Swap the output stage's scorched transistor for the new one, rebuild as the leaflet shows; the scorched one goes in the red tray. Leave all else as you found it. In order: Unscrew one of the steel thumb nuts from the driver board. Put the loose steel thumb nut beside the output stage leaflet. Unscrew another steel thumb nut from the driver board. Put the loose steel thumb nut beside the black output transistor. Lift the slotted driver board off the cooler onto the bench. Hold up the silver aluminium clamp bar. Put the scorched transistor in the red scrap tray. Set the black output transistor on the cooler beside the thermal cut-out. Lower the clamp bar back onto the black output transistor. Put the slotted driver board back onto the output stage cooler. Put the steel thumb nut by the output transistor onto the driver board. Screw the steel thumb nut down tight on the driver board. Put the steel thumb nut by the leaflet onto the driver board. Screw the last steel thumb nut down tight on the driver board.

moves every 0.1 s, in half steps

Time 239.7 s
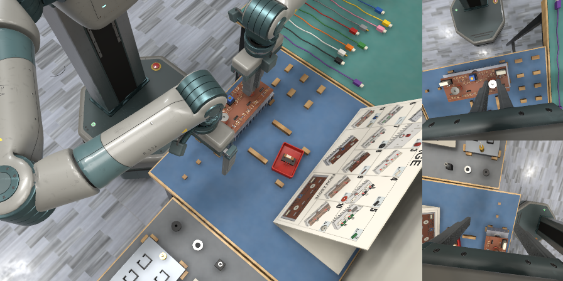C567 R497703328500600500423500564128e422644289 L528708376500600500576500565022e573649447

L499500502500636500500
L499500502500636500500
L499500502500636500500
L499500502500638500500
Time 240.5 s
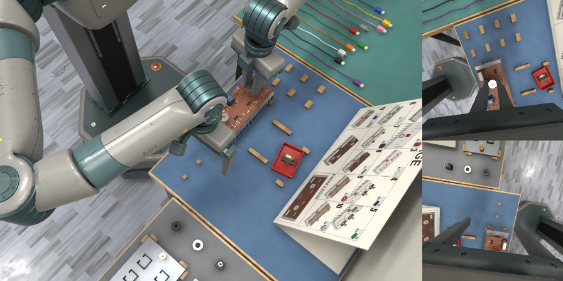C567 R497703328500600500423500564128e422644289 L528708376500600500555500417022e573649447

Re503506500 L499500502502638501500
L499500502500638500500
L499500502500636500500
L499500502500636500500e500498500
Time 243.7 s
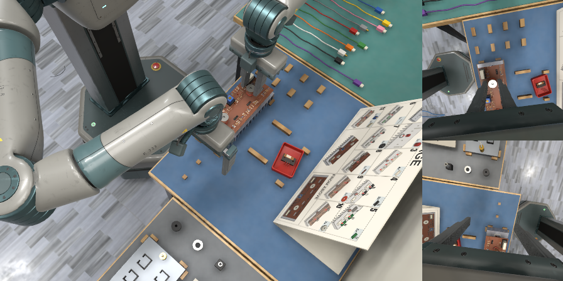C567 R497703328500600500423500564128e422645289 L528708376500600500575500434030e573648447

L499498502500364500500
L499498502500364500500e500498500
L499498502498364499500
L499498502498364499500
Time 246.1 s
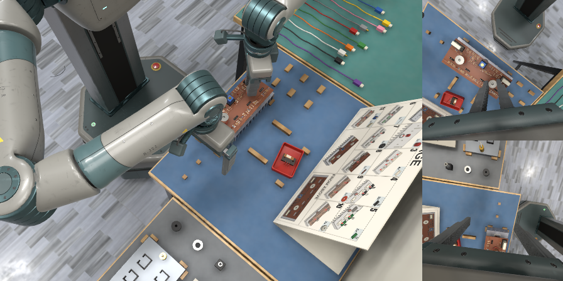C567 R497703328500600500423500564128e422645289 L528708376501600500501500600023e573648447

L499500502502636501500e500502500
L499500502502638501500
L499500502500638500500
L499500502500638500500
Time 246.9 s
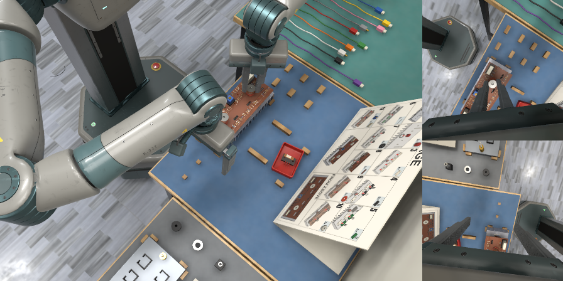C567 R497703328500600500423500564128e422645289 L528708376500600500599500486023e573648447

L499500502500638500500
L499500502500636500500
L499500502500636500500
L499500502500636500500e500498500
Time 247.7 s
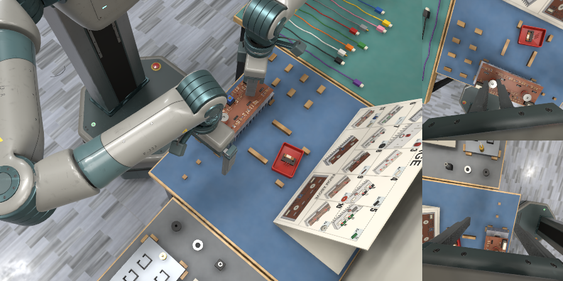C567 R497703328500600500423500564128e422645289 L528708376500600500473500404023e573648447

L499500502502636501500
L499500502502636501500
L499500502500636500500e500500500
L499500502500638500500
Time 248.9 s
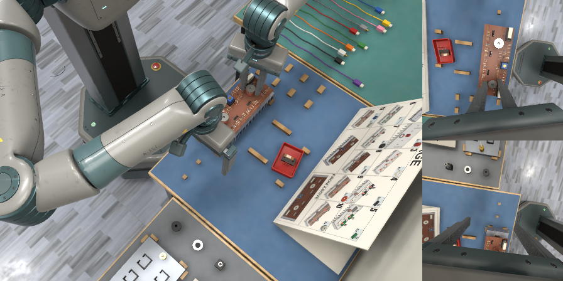C567 R497703328500600500423500564128e422645289 L528708376500600500407500536030e573649447

L500494503498382499500e500492500
L499496502498368499500
L499498502500364500500
L499498502500362500500
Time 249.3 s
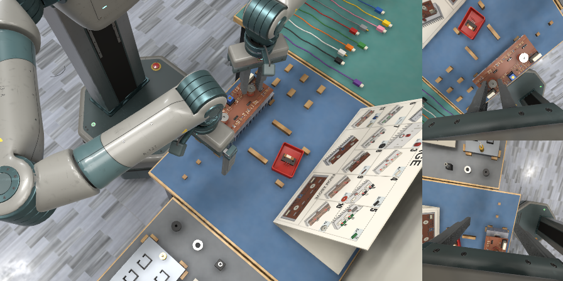C567 R497703328500600500423500564128e422645289 L528708376500600500404500472030e573648447

L499498502500362500500
L499498502500364500500e498498496
L499498502500364500500
L500498503500364500500
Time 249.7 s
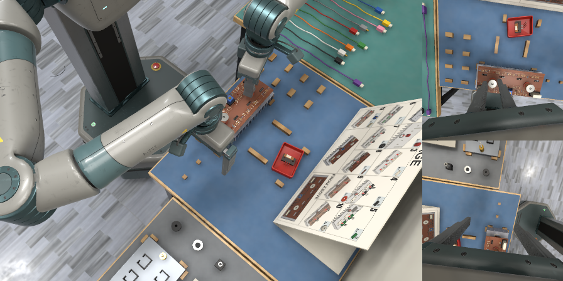C567 R497703328500600500423500564128e422645289 L528708376500600500458500409030e573647447

L500498503498364499500
L497498503500364497500
L497498503500362500500
L499498502500362500500e498496496
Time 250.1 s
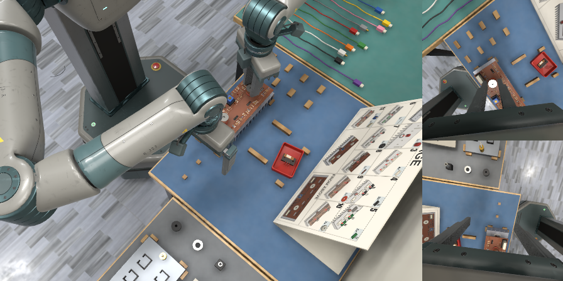C567 R497703328500600500423500564128e422645289 L528708376500600500550500413030e573648447

L500498503500364500500
L499498502500364500500
L499498502500364500500
L499498502500364500500
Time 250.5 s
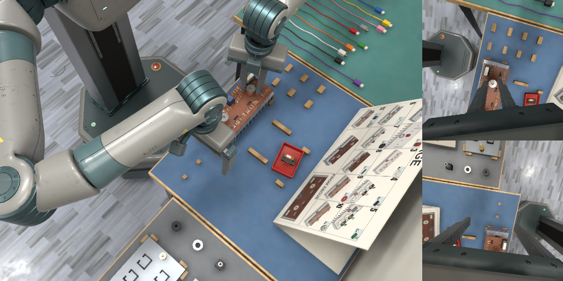C567 R497703328500600500423500564128e422645289 L528708376500600500598500480030e573647447

L499498502500364500500
L499500502500364500500
L499500502498362499500e500498500
L500498503498362499500
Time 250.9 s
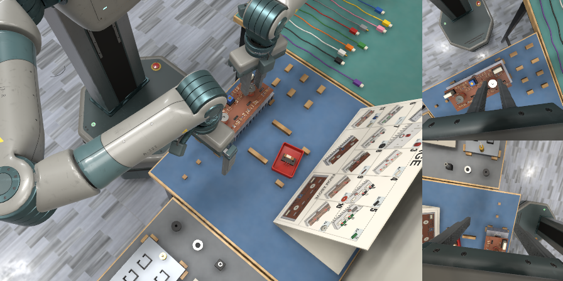C567 R497703328500600500423500564128e422645289 L528708376500600501586500552030e573647447

L500498503500364500500
L497500503500364500500
L499500502500364500500
L499500502498364499500e500500500
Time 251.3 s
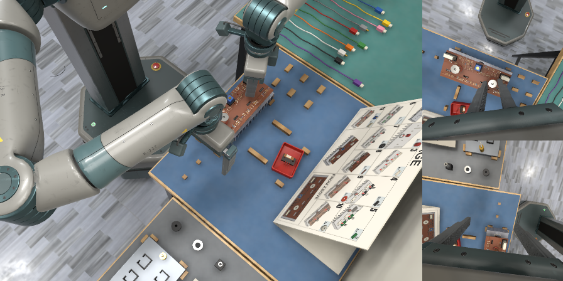C567 R497703328500600500423500564128e422645289 L528708376500600501507499600030e573647447

L499500502498362499500
L499500502498390499500
L499500502499434502470
L500500503
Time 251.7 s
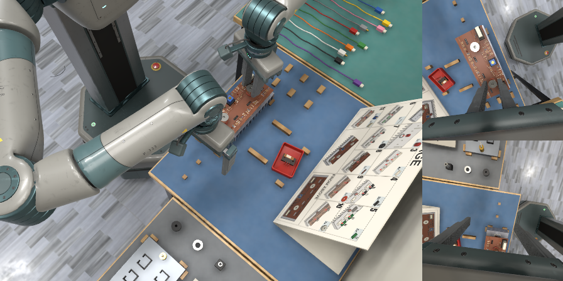C567 R497703328500600500423500564128e422645289 L528708376500600500442500582025e573647447

hold
hold
hold
L500500503501530498500
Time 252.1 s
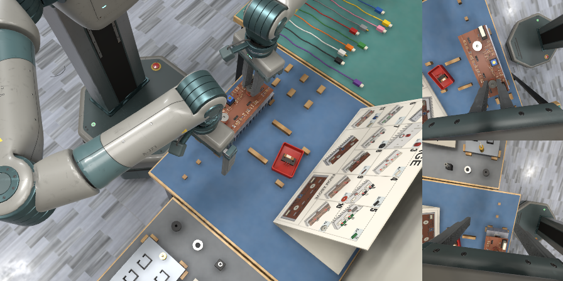C567 R497703328500600500423500564128e422645289 L528708376500600500441500580023e573648447

L500500503501574498500
L500500503500612500500e498494496
L500500503500630500500
L500500503500636500500
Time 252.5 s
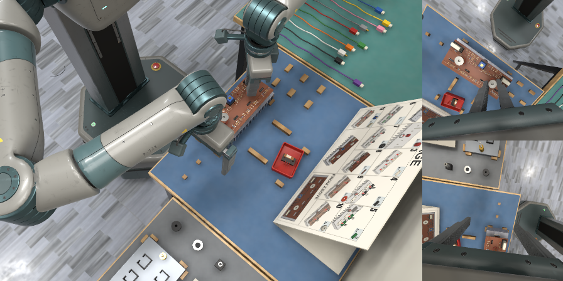C567 R497703328500600500423500564128e422645289 L528708376500600500503500600023e573647447

L500500503500636500500
L500500503500636500500
L499500502500636500500
L499500502500636500500
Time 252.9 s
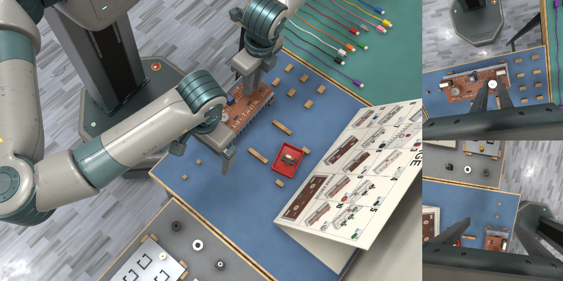C567 R497703328500600500423500564128e422645289 L528708376500600500577500564023e573648447

L499500502500636500500e498496496
L499500502500636500500
L499500502500636500500
L499500502500638500500
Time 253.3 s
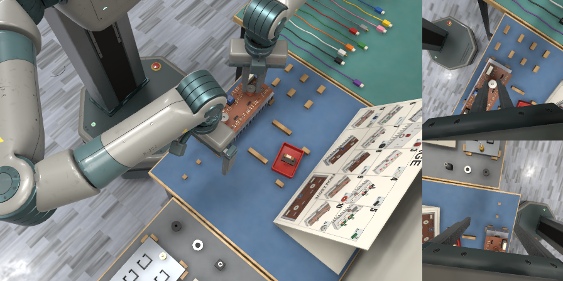C567 R497703328500600500423500564128e422645289 L528708376500600500599500485023e573647447

L499500502500638500500
L499500502500632500500
L499500502500594500500
L499500502500550500500
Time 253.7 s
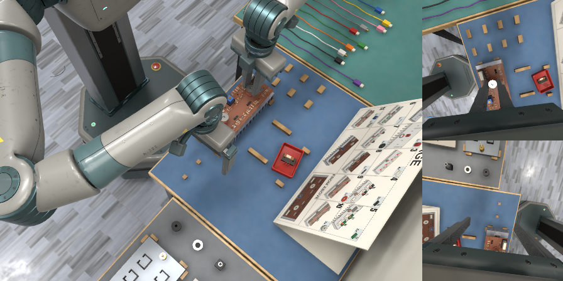C567 R497703328500600500423500564128e422645289 L528708376500600500565500424023e573648447

hold
hold
hold
L499498502500526500500
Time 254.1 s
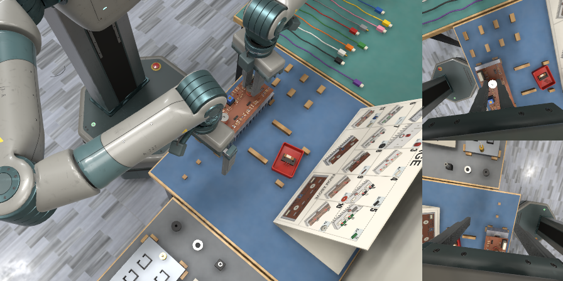C567 R497703328500600500423500564128e422645289 L528708376500600500562500422023e573648447

L499500502500554500500e500498500
L499500502500572500500
L499500502500576500500
L499500502500578500500
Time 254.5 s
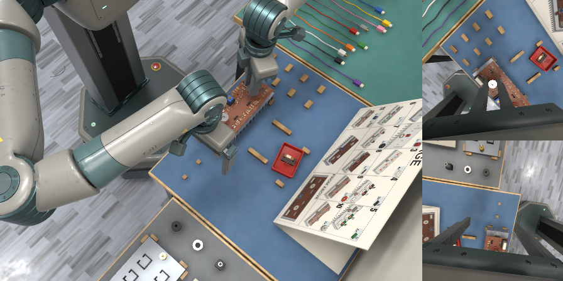C567 R497703328500600500423500564128e422645289 L528708376500600500524500403023e573647447

L499500502500580500500
L499500502500580500500
L499500502500580500500
L499500502500578500500
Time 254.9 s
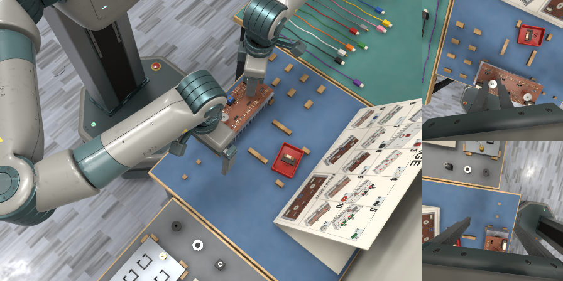C567 R497703328500600500423500564128e422645289 L528708376500600500476500403023e573648447

L499500502500578500500
L499500502500580500500e500496500
L499500502500578500500
L499498502500562500500
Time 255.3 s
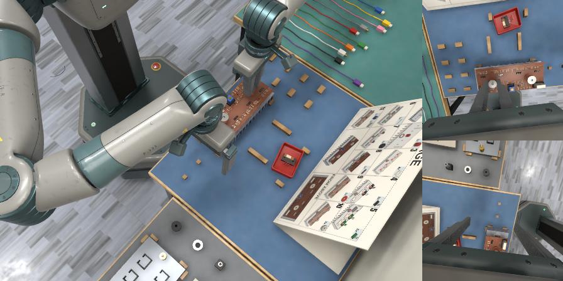C567 R497703328500600500423500564128e422645289 L528708376500600500434500425023e573647447

L499498502500544500500
L499498502500532500500
L499498502500526500500
L499498502500528500500
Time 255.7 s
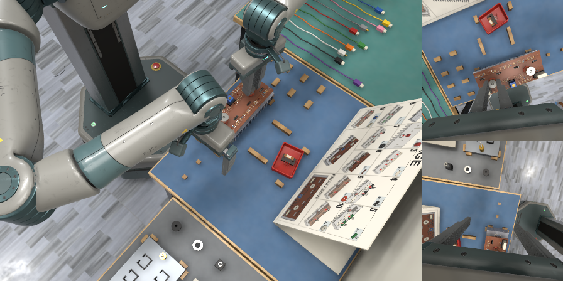C567 R497703328500600500423500564128e422645289 L528708376500600500422500438022e573647447

L499498502500528500500
L499498502500528500500
L499498502500528500500
L499498502500528500500
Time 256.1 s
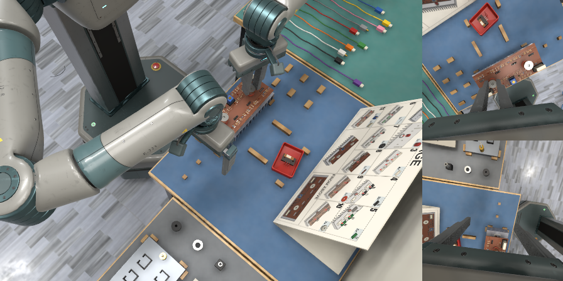C567 R497703328500600500423500564128e422645289 L528708376500600500413500451022e573647447

L499498502500528500500
L499498502500528500500
L499498502500528500500
L499498502500496500500
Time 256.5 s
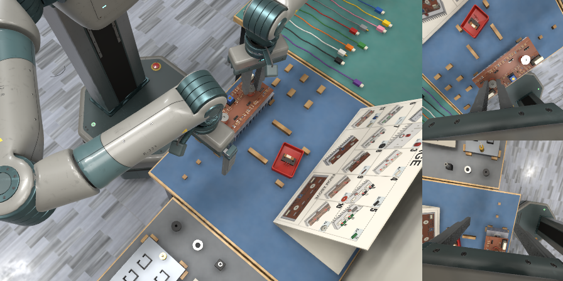C567 R497703328500600500423500564128e422645289 L528708376500600500406500466022e573648447

hold
hold
hold
hold
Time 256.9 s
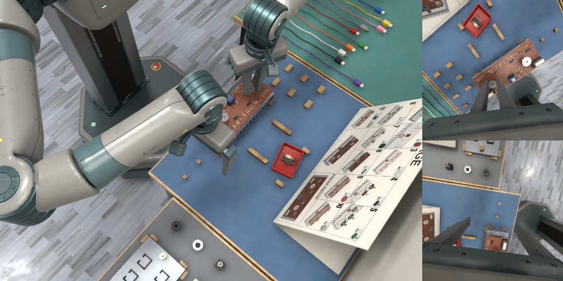C567 R497703328500600500423500564128e422645289 L528708376500600500408500461022e573648447

L499498502500496500515
L499498502500498500509
hold
hold
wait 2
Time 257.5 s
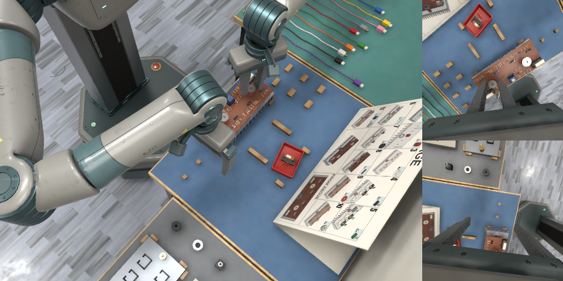C567 R497703328500600500423500564128e422645289 L528708376500600501408500460031e573648447

L500482503500488500500
L501466506500474500500
L508450512498446499500
L516444521498420499504
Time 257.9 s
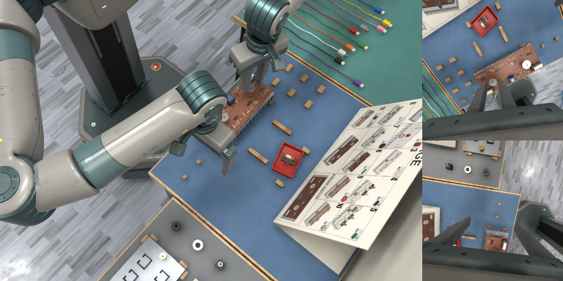C567 R497703328500600500423500564128e422645289 L529704376500600500415500447031e573645448

L532446537500398500500
L546450554500390500516
L563458571500388500500e524470590
L576466587500390500522e524476609
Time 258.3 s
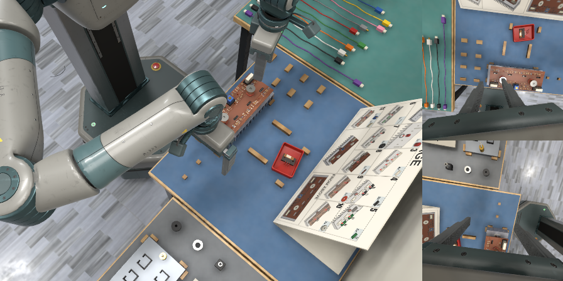C567 R497703328500600500423500564128e422645289 L536695384500600500465500406051e576639458

L586476597500396500500e521482624
L587482599500406500540
L573490584502426501540
L553494562502448501525
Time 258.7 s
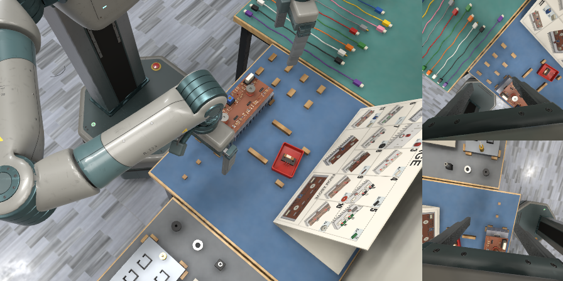C567 R497703328500600500423500564128e422645289 L551691401500600499523499403113e579637480

L529498534
L511498515501490498500
hold
hold
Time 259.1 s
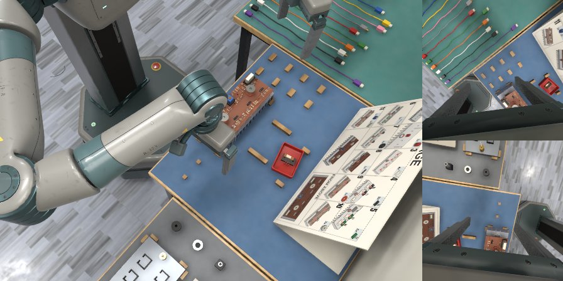C567 R497703328500600500423500564128e422645289 L555691405500600500535500406128e580637486

hold
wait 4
L498498499
hold
hold
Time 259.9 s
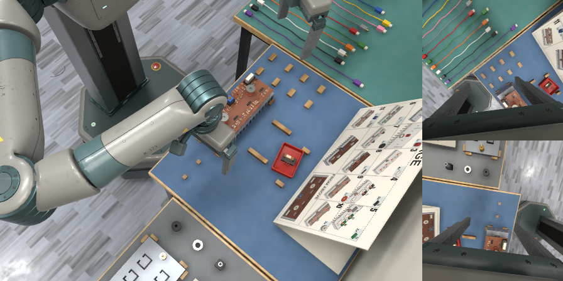C567 R497703328500600500423500564128e422645289 L555691405500600500534500406128e580637485

hold
hold
hold
hold
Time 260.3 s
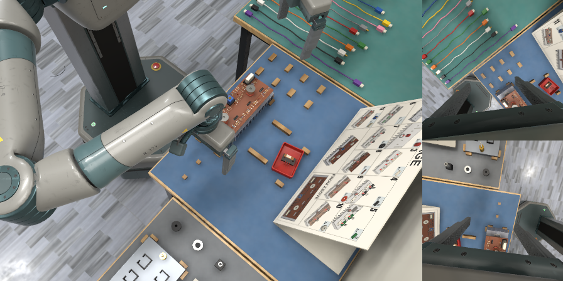C567 R497703328500600500423500564128e422645289 L555691405500600500534500406128e580637485

hold
hold
hold
hold
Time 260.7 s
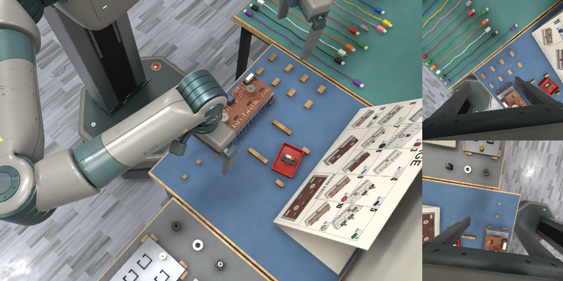C567 R497703328500600500423500564128e422645289 L555691405500600500534500406128e580637485

done
